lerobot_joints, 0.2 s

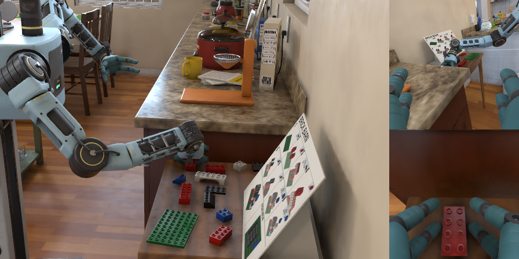R joints 37 20 -38 77 79 -69 30, 540 -12 35, 8 76 -64, 99 -11 0, 36, tips 18 -25 131, 19 27 131, -19 28 131, -19 -26 131. L joints 30 128 -80 120 23 79 117, 283 340 241, 42 -91 -7, -89 -40 -21, 112, tips 19 66 131, 19 -66 131, -19 -66 131, -19 66 131. Torso joints 631. Base. Camera 432 -1496 682, 7 94 -35, 100 -7 3
{"right_j1.pos": 37.1, "right_j2.pos": 20.4, "right_j3.pos": -38.3, "right_j4.pos": 76.7, "right_j5.pos": 78.6, "right_j6.pos": -68.8, "right_j7.pos": 29.7, "right_grip.pos": 33, "right_thumb_x.pos": 18.5, "right_thumb_y.pos": -25.4, "right_thumb_z.pos": 130.9, "right_index_x.pos": 18.6, "right_index_y.pos": 27.2, "right_index_z.pos": 131.0, "right_middle_x.pos": -18.6, "right_middle_y.pos": 27.6, "right_middle_z.pos": 131.4, "right_ring_x.pos": -18.6, "right_ring_y.pos": -26.4, "right_ring_z.pos": 130.9, "left_j1.pos": 30.3, "left_j2.pos": 127.8, "left_j3.pos": -80.3, "left_j4.pos": 119.7, "left_j5.pos": 22.7, "left_j6.pos": 78.9, "left_j7.pos": 117.0, "left_grip.pos": 100, "left_thumb_x.pos": 18.6, "left_thumb_y.pos": 66.1, "left_thumb_z.pos": 131.0, "left_index_x.pos": 18.6, "left_index_y.pos": -66.1, "left_index_z.pos": 131.0, "left_middle_x.pos": -18.6, "left_middle_y.pos": -66.1, "left_middle_z.pos": 131.0, "left_ring_x.pos": -18.6, "left_ring_y.pos": 66.1, "left_ring_z.pos": 131.0, "t1.pos": 631.5, "forward.pos": 0.0, "left.pos": 0.0, "turn_left.pos": 0.0}

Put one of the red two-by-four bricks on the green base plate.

{"right_j1.pos": 37.0, "right_j2.pos": 20.3, "right_j3.pos": -38.3, "right_j4.pos": 76.3, "right_j5.pos": 78.5, "right_j6.pos": -68.5, "right_j7.pos": 29.3, "right_grip.pos": 26, "right_thumb_x.pos": 18.5, "right_thumb_y.pos": -20.4, "right_thumb_z.pos": 130.9, "right_index_x.pos": 18.6, "right_index_y.pos": 22.2, "right_index_z.pos": 131.0, "right_middle_x.pos": -18.6, "right_middle_y.pos": 21.6, "right_middle_z.pos": 131.4, "right_ring_x.pos": -18.6, "right_ring_y.pos": -21.4, "right_ring_z.pos": 130.9, "left_j1.pos": 30.3, "left_j2.pos": 127.8, "left_j3.pos": -80.3, "left_j4.pos": 119.7, "left_j5.pos": 22.7, "left_j6.pos": 78.9, "left_j7.pos": 117.0, "left_grip.pos": 100, "left_thumb_x.pos": 18.6, "left_thumb_y.pos": 66.1, "left_thumb_z.pos": 131.0, "left_index_x.pos": 18.6, "left_index_y.pos": -66.2, "left_index_z.pos": 131.0, "left_middle_x.pos": -18.6, "left_middle_y.pos": -66.2, "left_middle_z.pos": 131.0, "left_ring_x.pos": -18.6, "left_ring_y.pos": 66.2, "left_ring_z.pos": 131.0, "t1.pos": 631.5, "forward.pos": 0.0, "left.pos": 0.1, "turn_left.pos": 0.0}
